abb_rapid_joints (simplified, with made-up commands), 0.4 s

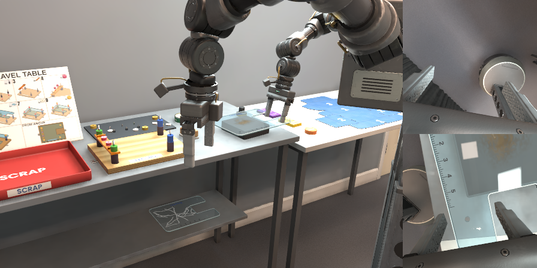R joints 82 67 -115 125 -49 -19 -98, 377 -349 919, 14 22 -97, 83 -55 0, 78. L joints -31 120 17 118 -62 14 134, 396 494 1102, 0 0 -100, 0 -100 0, 110. Torso joints 845. Base. Camera 116 1246 1453, 32 -87 -36, -94 -35 2
T_ROB_R: MoveAbsJ [82.4,67.4,-115.2,125.4,-48.6,-19.1,-97.8], v10, fine, tool0;
T_ROB_R: g_MoveTo 77.6;
T_ROB_L: MoveAbsJ [-31.0,120.0,16.6,118.5,-62.3,14.0,134.4], v10, fine, tool0;
T_ROB_L: g_MoveTo 110.0;
Set_torso [844.8];
Set_base [0.0,0.0,0.0];

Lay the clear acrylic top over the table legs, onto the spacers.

T_ROB_R: MoveAbsJ [78.4,63.9,-117.5,121.3,-42.6,-21.3,-100.3], v100, fine, tool0;
T_ROB_L: MoveAbsJ [-30.9,119.9,16.5,118.5,-62.4,14.0,134.4], v10, fine, tool0;
Set_base [0.1,0.0,0.0];
